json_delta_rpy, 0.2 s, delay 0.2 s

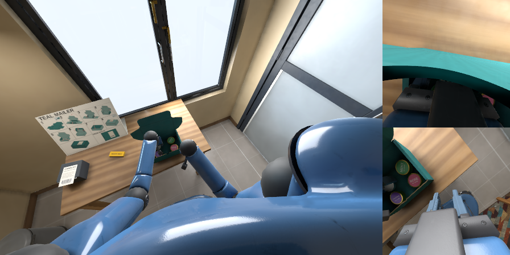R 411 -117 138, 32 -14 -94, -41 -91 0, 32. L 578 90 20, 26 3 -97, 10 -100 0, 65. Base. Camera 99 -22 862, 54 -17 -82, -30 -95 0

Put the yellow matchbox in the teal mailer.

{"left": {"position": {"x": 0.0, "y": 0.1, "z": 32.1}, "grip": 0.66}}
